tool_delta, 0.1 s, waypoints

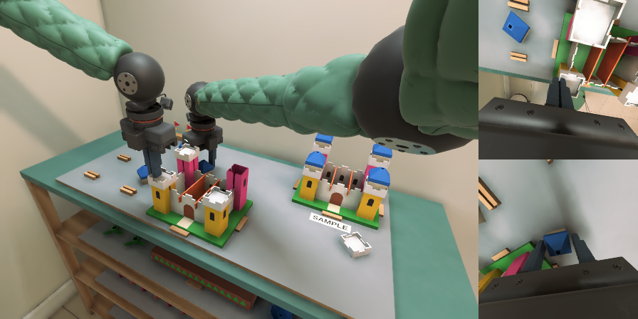R -87 401 631, 0 100 0, 70 1 72, 52. L -178 318 475, 0 100 3, 89 1 -46, 2. Base. Camera 441, 2 51 86, 100 -5 0

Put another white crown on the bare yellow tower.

R500499499499500500500 L499501503499499500498 B500500500
